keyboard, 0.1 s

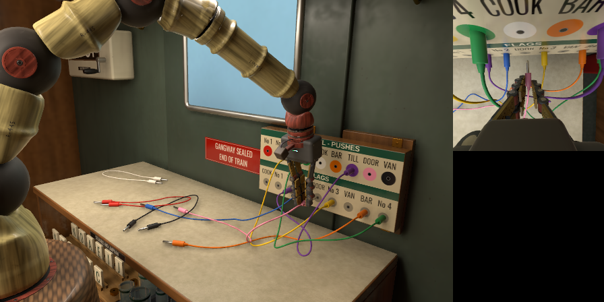R 211 356 875, 15 98 15, 72 0 -70, 14. Base. Camera 486, 0 25 97, 100 -1 0

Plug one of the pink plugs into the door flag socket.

> d1 f1 w3 x14
